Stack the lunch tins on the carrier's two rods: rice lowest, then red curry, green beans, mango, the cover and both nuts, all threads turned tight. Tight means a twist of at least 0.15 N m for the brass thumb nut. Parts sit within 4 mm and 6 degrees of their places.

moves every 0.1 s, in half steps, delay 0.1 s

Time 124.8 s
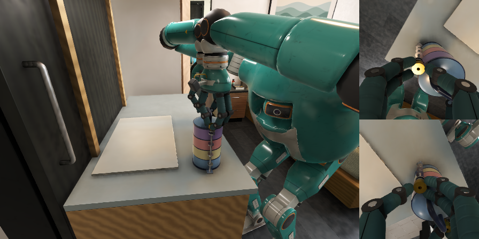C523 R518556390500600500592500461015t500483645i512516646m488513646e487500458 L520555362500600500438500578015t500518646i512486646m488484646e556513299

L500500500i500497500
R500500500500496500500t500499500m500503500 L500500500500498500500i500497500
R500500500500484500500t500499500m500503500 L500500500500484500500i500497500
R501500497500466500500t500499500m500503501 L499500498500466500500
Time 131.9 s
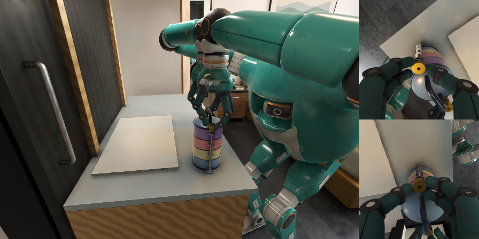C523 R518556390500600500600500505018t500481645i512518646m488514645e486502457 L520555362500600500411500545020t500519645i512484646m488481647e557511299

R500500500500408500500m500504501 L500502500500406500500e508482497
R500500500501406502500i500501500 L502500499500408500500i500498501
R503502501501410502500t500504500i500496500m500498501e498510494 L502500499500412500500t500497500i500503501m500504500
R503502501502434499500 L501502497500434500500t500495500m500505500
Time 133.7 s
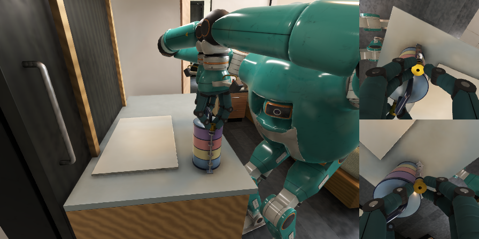C523 R518557390500600500554500584012t500484645i512515646m488512646e485507456 L520555361500600500412500453012t500515645i512489646m488485646e559507298

R502500499500514500500i500488495 L501500502500514500500
R500500500500534500500 L501500502500534500500
R500500500500558500500 L501500502500558500500t500489496i500506498m500510497
R501500502500574500500 L501498502500574500500t500488495i500507497m500511496e496508501
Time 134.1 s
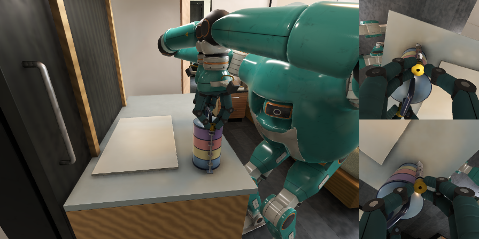C523 R518557390500600500569500573010t500485645i512515646m488510645e485507455 L520555362500600500405500470011t500515645i512489646m488485646e558508298

R501500502500580500500t500513495i500489496m500495498e503482509 L501498502500580500500t500486494i500508497m500512495
R501500502500580500500t500514494i500488496m500494498 L501500502500582500500
R500500500498580501500 L501500502500582500500
R500500500498582501500i500489496e505484507 L501500502500580500500t500491496i500503499m500508497
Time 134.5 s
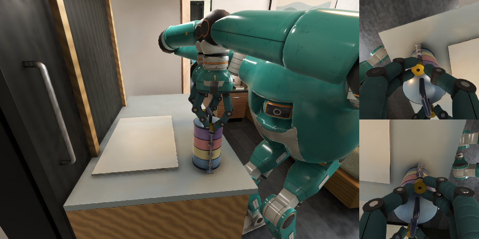C523 R518557390500600500597500522010t500485645i512514646m488510645e486504456 L520555362500600500404500528011t500515645i512490645m488486646e557510299

R501500502499582498500 L501498502500580500500t500489496i500504499m500509497
R501500502499562498500 L501498502500562500500t500487495i500505498m500510496
R500500500500530500500 L501500502500530500500t500486494i500507497m500512495
hold
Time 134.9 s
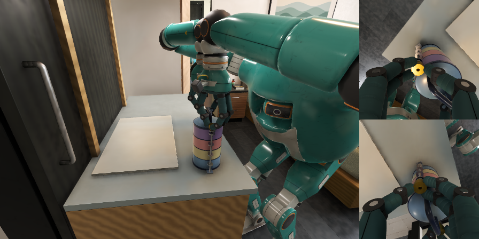C523 R518557390500600500596500473010t500485645i512514646m488511646e486501458 L519555362500600500429500571011t500515645i512489646m488485646e556513299

Rt500512495i500490496m500495498
Rt500511496i500491497m500497499
Rt500505498i500496498m500498499 L502498499t500493497i500503499m500506498
R502498499t500501500i500499500m500499500 Lt500501500i500501500m500501500
R502498499500492500500t500499500i500501500m500501500 L502496499500492500500t500502500i500498500m500498500
R502498499500478500500t500498500i500503500m500503500 L502496499500476500500t500502500i500497500m500497500
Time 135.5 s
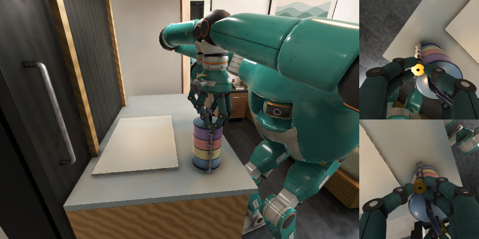C523 R518557390500600500596500472012t500484646i512515646m488511646e487501457 L519555362500600500430500572012t500516645i512489646m488485646e556513299

R503498501500454500500t500497499i500504500m500504500e500500500 L502498499500454500500t500502500i500496500m500497500
R502500499500428500500 L500500500500428500500
R502500499500414500500i500502500 L499500498500412500500m500499500e506480500
R500500500500408500500 L499500498500406500500i500497500
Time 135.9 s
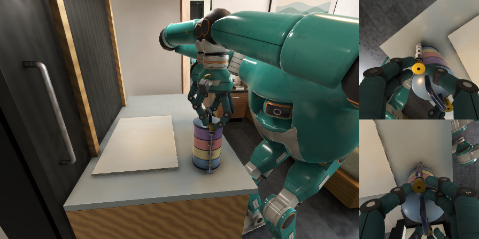C523 R518556390500600500600500505019t500480645i512518647m488514646e486502457 L520555362500600500411500545018t500519645i512485646m488482646e557511299

R500500500501406502500m500503500 L502500499500408500500i500497500m500499500
R502500499501406502500m500503500e495516493 L502500499500408500500t500501500
R502502499500422500500t500504501i500495500m500497501 L501500497500422500500t500496500i500504500m500505500
R501502502500448500500m500497501 L501502497500446500500i500504500m500505500
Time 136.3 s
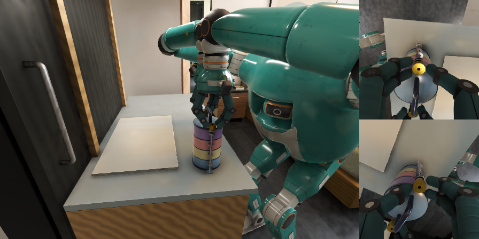C523 R518556390500600500574500567021t500480645i512519647m488517646e485506456 L520555362500600500403500477020t500519645i512482646m488481647e558508299

R501502502500472500500t500504500i500495500 L500502500500472500500
Rt500501500i500498500m500499500 L500502500500490500500t500500501i500501501m500501500
Rt500506497i500496498m500496498 Lt500495498i500502499m500505498
Rt500512495i500492497m500492497 Lt500489495i500506497m500509496
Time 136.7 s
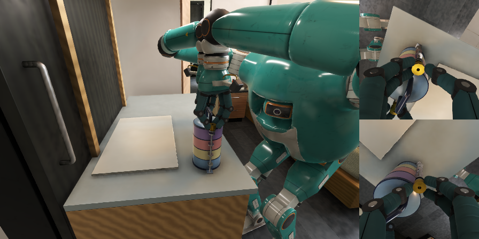C523 R518557390500600500554500584015t500483646i512516647m488514647e485508456 L520555361500600500412500453015t500517646i512486646m488484647e559507298

Rt500516493i500489495m500489495 L500500500t500485493i500509496m500512495
R500500500500506500500m500492497 L500500500500506500500
R500500500500514500500t500513495i500490496 L501498502500514500500m500512496
R500500500500534500500t500511496i500491497m500495498e504486501 L501498502500534500500
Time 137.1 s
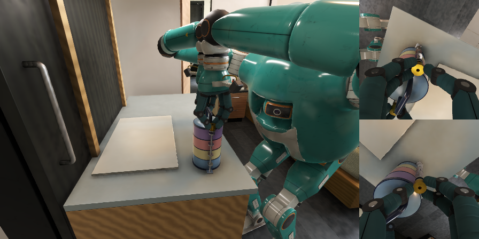C523 R518557390500600500556500583011t500485645i512514646m488510645e485508456 L520555361500600500411500454011t500515644i512489645m488485646e559507298

R500500500500558500500t500509497i500492498m500496499 L501500502500558500500t500489496i500504499m500510497
R500500500500574500500 L499498503500574500500t500487495i500505498m500511496
R500500500500580500500 L499498503500580500500i500506498m500512496e494510502
R500500500500580500500t500510496 L501500502500582500500
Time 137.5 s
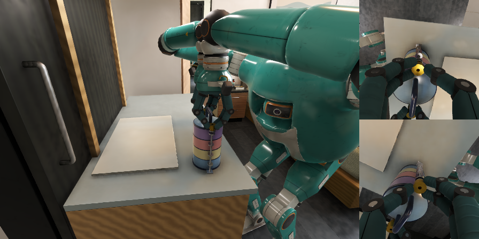C523 R518557390500600500583500556011t500484645i512515646m488511645e485505456 L520555362500600500400500491011t500515645i512489645m488485646e558509299

R500500500500580500500 L501500502500582500500
R498500501500580500500t500511496i500492497m500495498e505484507 L501500502500580500500
R499500503498582501500t500512495i500491496m500494497 L501498502500580500500e496508501
R501500502498562501500t500511496i500492497m500495498 L503498501500562500500t500489495i500504498m500510496
